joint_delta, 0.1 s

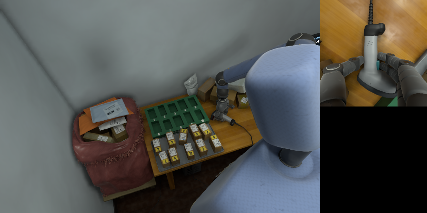R joints 81 53 -123 95 -58 -6 24, 622 -459 778, -14 -5 -99, -31 95 0, 36, tips 0 -36 176, 15 19 177, -15 27 177. Torso joints 878. Base. Camera 11 277 2034, 59 -24 -77, -50 -86 -11

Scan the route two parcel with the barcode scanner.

R500500500500500500500482t500529490i500477490m500480493 B500500500
